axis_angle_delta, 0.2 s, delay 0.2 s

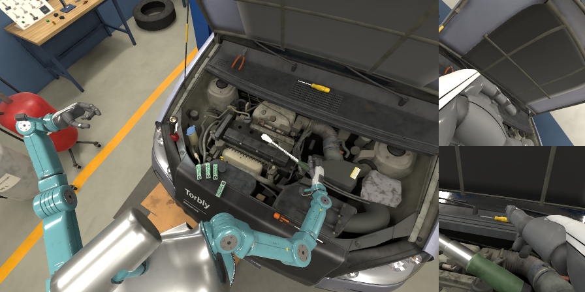R 213 -765 969, 76 -3 -65, 39 -77 50, 0, tips 64 96 80, 23 79 104, 5 83 111. L 532 39 1459, -73 -68 -1, -68 73 0, 25, tips 15 -19 124, 15 -74 125, 6 -43 74. Base. Camera -33 -241 2006, 46 -13 -88, -38 -92 -7

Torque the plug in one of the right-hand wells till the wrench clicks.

right position: 1.3 0.3 -2.6; rotation: 0.96 0.24 -0.12 0.6; thumb: 0.0 0.0 0.0; index: 0.0 0.1 0.0; middle: 0.0 0.1 0.0
left position: 0.0 0.0 0.0; rotation: -0.15 -0.11 0.98 0.1; gripper: 2.5; thumb: 0.0 0.1 0.0; index: 0.0 0.1 0.0; middle: 0.0 0.0 -0.1
base: 0.0 0.0 0.0
